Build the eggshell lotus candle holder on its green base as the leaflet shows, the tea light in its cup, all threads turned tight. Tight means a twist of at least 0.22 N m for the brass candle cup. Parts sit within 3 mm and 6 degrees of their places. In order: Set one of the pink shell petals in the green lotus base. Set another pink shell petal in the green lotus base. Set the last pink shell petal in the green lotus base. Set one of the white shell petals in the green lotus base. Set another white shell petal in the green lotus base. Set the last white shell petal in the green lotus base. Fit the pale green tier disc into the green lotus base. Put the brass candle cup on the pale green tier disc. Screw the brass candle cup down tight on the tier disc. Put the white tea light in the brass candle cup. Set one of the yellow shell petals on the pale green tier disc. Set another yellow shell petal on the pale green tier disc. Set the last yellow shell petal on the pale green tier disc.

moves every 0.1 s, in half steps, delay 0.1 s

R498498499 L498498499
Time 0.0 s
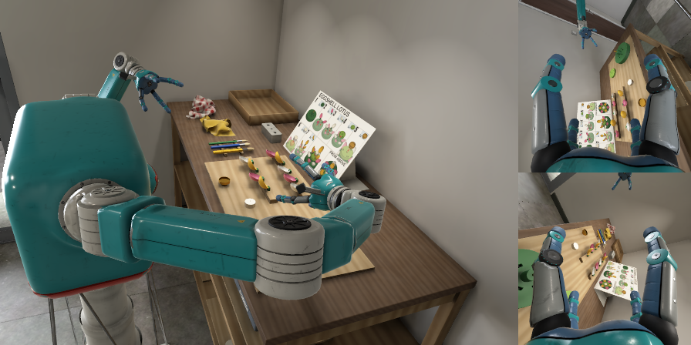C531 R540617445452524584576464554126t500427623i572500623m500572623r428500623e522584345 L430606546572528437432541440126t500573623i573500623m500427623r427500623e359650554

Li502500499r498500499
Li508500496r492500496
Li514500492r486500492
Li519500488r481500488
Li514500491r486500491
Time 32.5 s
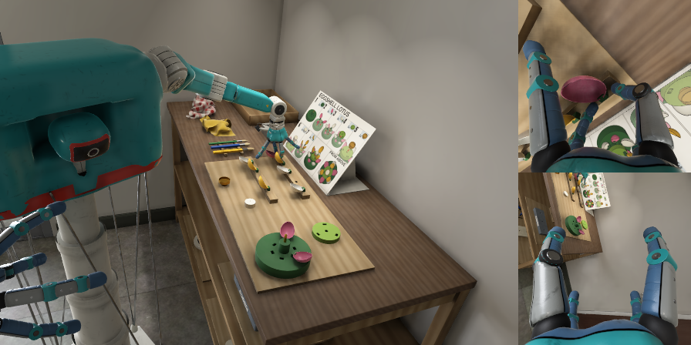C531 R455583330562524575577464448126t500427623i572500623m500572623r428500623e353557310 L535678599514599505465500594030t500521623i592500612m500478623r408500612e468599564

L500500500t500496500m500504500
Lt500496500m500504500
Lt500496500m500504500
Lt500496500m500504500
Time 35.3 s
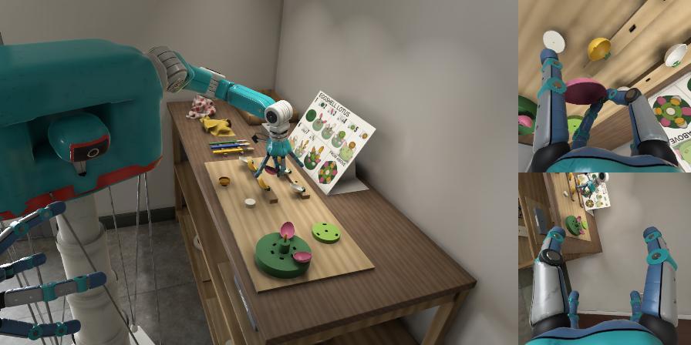C531 R455583330562524575577464448126t500427623i572500623m500572623r428500623e353557310 L531658524511599504465500594009t500510622i581500620m500487622r415500618e465597565

L493508371
L494508369497500503500
L493508371
L492508373e547580404
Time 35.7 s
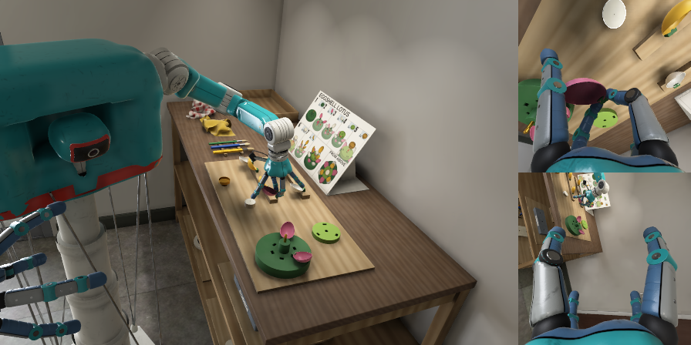C531 R455583330562524575577464448126t500427623i572500623m500572623r428500623e353557310 L530660495509600503465500594009t500510622i581500620m500487622r415500618e481607554

L492508373499500504500e526604378
L491508370e516598364
L490508372e512578365
L493516390497502501500e505552386
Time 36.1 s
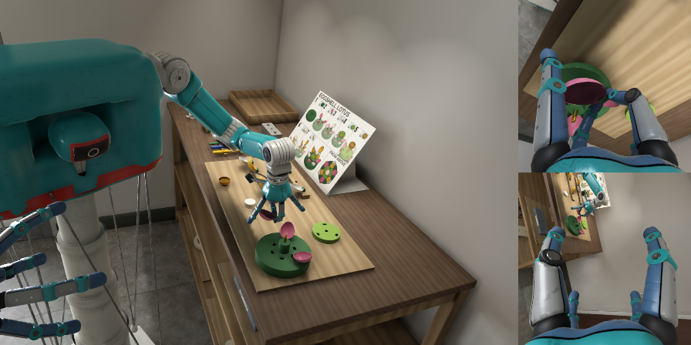C531 R455583330562524575577464448126t500427623i572500623m500572623r428500623e353557310 L528662466507600503465500594009t500510622i581500620m500487622r415500618e489626529

L494524411e500532411
L495532446500500500500
L497532478
L497520495
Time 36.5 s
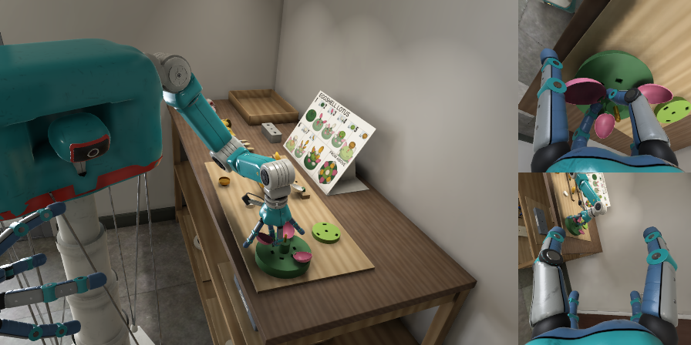C531 R455583329562524575577464448126t500427623i572500623m500572623r428500623e353557310 L527668450506600503466500594009t500510622i581500620m500487622r415500618e489634509

hold
L500498500
hold
hold
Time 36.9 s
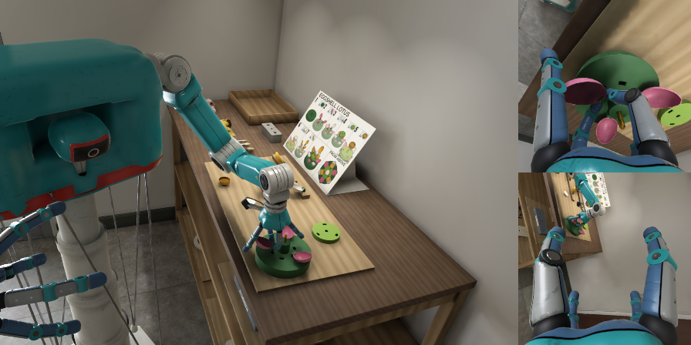C531 R455583330562524575577464448126t500427623i572500623m500572623r428500623e353557310 L527670449506600502466500594009t500510622i581500620m500487622r415500618e489635509

hold
L499500502498500499500
L501504503494502498500
L502506501492504497500
L500508500
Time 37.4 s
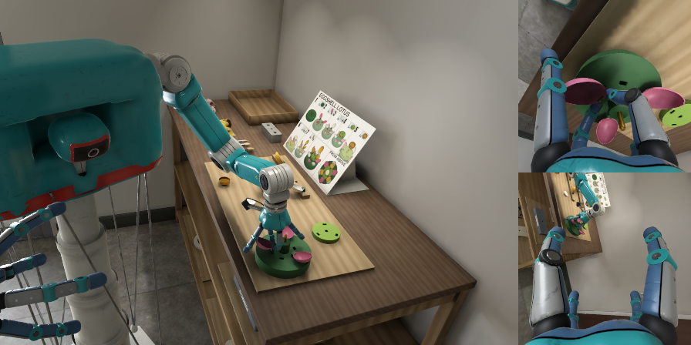C531 R455583330562524575577464448126t500427623i572500623m500572623r428500623e353557310 L527671449507600499467503594009t500510622i581500620m500487622r415500618e488635510

L497508501
L497508501
L499508502
L500508500
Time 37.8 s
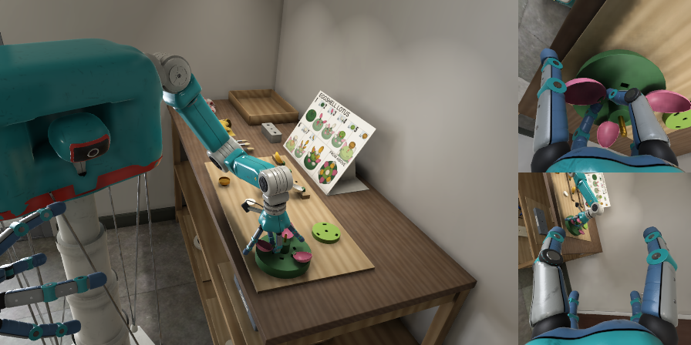C531 R455583330562524575577464448126t500427623i572500623m500572623r428500623e353557310 L527673449508600498468504594009t500510622i582500620m500488622r415500618e487635511

L500512500
L500510500
L498504499
hold
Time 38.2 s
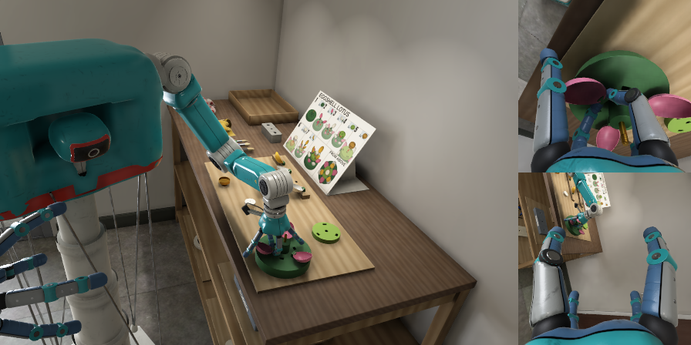C531 R455583330562524575577464448126t500427623i572500623m500572623r428500623e353557310 L528675449507600498467504594009t500510622i582500620m500488622r415500618e486636511

hold
hold
L498502499t500490495i501500499m500516491
Lt500499499i501500500m500502499
Lt500501500m500499500
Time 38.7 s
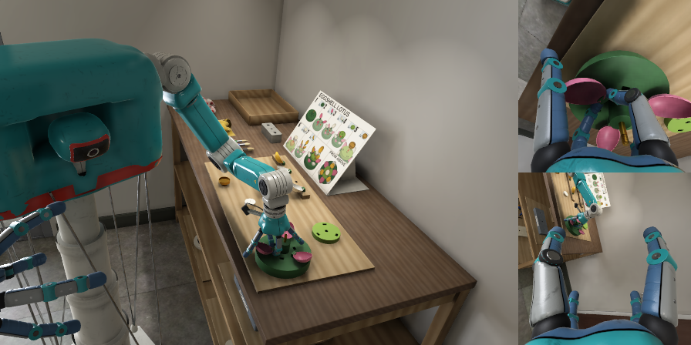C531 R455583330562524575577464448126t500427623i572500623m500572623r428500623e353557310 L528675449508600498467504594010t500510622i581500620m500487622r415500618e486636511

Lt500503500i501500499m500498500
L497500501t500504500m500497499
L499494502t500510501i503500498m500493500r497500498
L499474502t500516501i509500494m500488500r495500496
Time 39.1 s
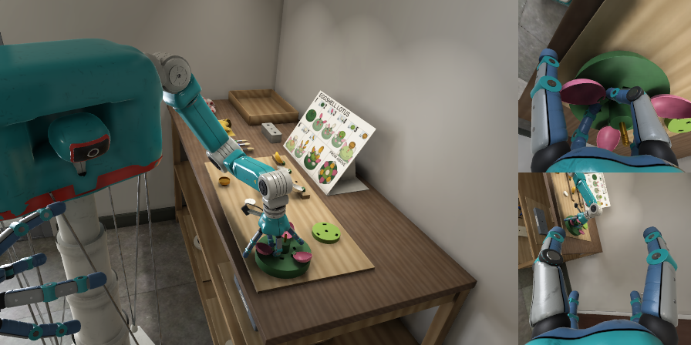C531 R455583330562524575577464448126t500427623i572500623m500572623r428500623e353557310 L527676449508600498468504594015t500513622i581500620m500484622r415500618e486636511

L502450507500502500500t500514501i511500492m500491501r493500494
L511424529500514500500t500506501i509500493r494500495
L521412556499530504500i507500494
L528438586499560508500t500499500i505500496
